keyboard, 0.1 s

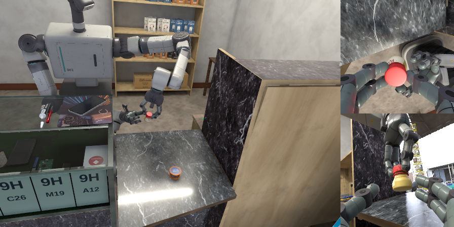R -90 648 1026, 70 -44 -56, -60 7 -80, 53, tips 0 -36 145, 12 35 147, -12 35 147. L -54 606 986, -20 96 18, -97 -23 12, 22, tips 0 20 145, 12 -20 146, -12 -20 146. Camera 721, 5 51 86, 100 -9 0

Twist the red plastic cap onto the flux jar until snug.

R> a1 f2 s1 k1 L> a1 w1 x15
